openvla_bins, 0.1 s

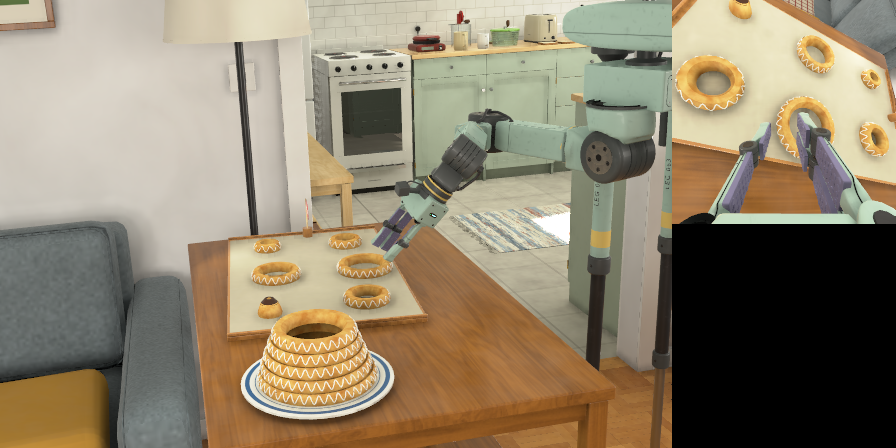R 108 48 1659, -60 74 31, -32 -57 76, 33. Base. Camera 614, -5 -96 -29

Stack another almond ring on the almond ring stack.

128 128 128 128 128 128 70 128 128 128
